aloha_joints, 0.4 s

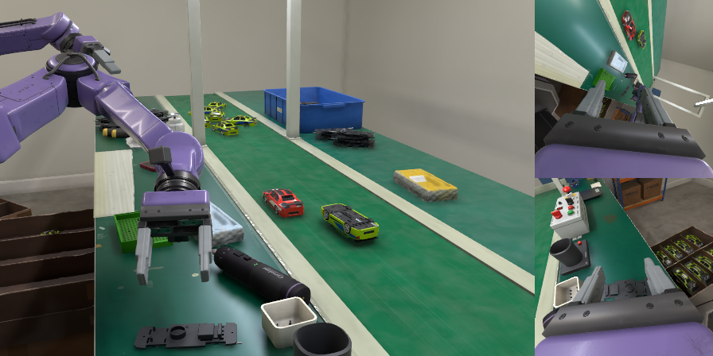R joints 106 -14 -75 128 29 -41 -88, 109 -612 101, -74 -47 -48, -54 84 0, 70. L joints 111 17 84 69 -7 -71 -126, 535 -116 274, -13 -83 -55, -8 -54 84, 64. Torso joints 566. Camera -355 -985 419, 85 43 -31, 45 -89 -1
[1.946, 0.290, 1.469, 1.201, -0.128, -1.233, -2.195, 0.68, 1.856, -0.237, -1.304, 2.226, 0.499, -0.712, -1.544, 0.75, 0.566]

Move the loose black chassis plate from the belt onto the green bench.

done
